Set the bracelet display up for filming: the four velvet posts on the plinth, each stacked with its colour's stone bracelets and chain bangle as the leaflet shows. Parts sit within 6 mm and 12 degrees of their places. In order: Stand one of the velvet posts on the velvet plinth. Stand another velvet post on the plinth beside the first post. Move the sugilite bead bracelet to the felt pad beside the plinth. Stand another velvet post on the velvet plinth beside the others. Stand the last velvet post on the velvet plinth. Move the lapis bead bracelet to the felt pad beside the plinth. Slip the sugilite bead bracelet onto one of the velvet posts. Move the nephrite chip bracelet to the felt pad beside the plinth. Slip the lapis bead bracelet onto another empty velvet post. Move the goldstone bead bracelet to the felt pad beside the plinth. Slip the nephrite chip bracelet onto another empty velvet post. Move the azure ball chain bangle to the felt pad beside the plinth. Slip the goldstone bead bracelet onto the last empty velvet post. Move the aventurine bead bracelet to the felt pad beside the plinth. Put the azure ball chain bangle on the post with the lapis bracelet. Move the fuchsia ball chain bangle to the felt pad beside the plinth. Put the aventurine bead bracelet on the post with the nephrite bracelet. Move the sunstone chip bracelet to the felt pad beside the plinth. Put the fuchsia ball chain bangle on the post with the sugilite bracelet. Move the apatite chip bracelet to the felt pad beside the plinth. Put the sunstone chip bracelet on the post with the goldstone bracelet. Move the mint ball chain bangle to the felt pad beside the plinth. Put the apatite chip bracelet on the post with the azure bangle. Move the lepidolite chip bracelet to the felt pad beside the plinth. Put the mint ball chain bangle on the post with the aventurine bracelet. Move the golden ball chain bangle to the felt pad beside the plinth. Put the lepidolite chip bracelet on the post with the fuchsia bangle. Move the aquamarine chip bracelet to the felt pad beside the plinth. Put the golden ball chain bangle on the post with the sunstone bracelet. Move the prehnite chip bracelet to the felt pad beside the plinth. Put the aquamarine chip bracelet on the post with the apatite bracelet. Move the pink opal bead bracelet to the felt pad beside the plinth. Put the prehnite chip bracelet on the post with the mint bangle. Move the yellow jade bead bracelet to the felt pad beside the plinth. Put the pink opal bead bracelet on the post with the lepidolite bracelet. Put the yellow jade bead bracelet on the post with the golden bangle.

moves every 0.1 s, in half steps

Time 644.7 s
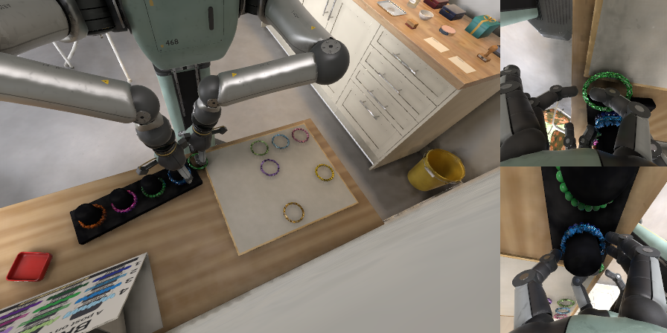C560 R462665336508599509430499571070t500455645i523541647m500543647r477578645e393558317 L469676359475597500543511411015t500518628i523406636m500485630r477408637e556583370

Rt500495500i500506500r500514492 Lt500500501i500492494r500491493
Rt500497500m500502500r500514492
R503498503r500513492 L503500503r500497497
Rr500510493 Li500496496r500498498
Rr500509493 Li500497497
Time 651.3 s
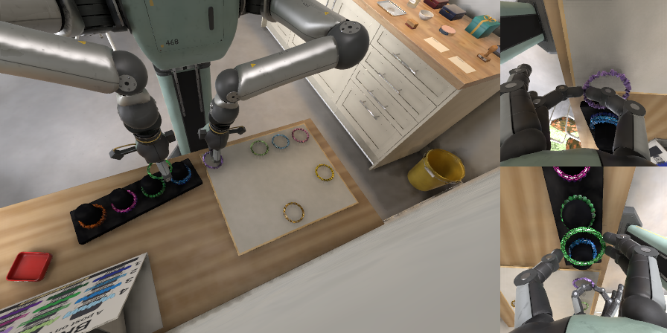C560 R450650330497600500446498584063t500459645i523537646m500540647r477583643e388548322 L481670359479598505531511406002t500512629i523418643m500492630r477417643e564575376

R455504462502502495500e435518514 L422498506496472508500t500487491i500503502m500518488r500504502
R465504472 L436498505498476507500
R482502483 L463498504498486505500
R494500494500500500500 L488498502i500502501r500503501
hold
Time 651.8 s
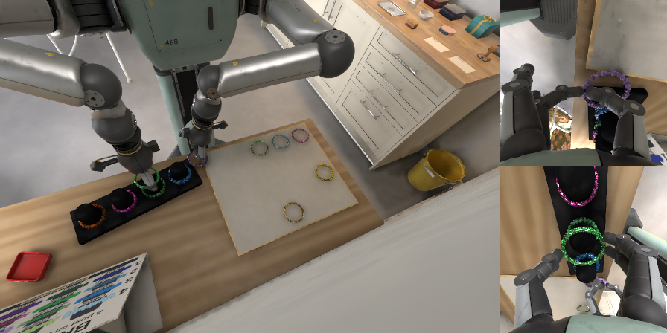C560 R443651324499600502446498584063t500459645i523537646m500540647r477583643e376551324 L470670359475597499544511411002t500512629i523421645m500492630r477422645e557578371

L501500504500500500500
hold
hold
L501498502
hold
R503498503 L503498503
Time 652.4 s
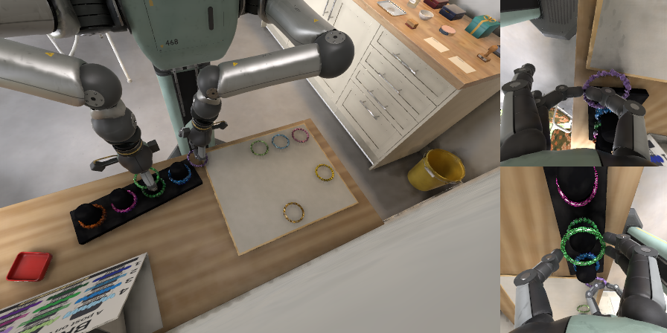C560 R443651324499600502446498584063t500459645i523537646m500540647r477583643e376551324 L469670359475597500544511411002t500512629i523422645m500492630r477423645e556578371

R506498504 L505498502
hold
hold
hold
R499514503 L496520499
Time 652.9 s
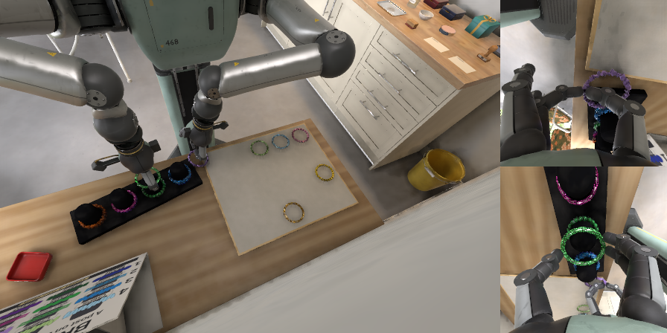C560 R444651324499600502446498584063t500459645i523537646m500540647r477583643e377551324 L470670359475597500544511411002t500512629i523422645m500492630r477423645e557578371

R499530503 L492538496t500490493m500514492
R499536503 L495530498t500496498m500505498
R501536502 Lt500501500m500501500
R499540504 L501502504m500500499
R499542504t500511499i500492499m500491499r500499500 Lt500502500m500499499
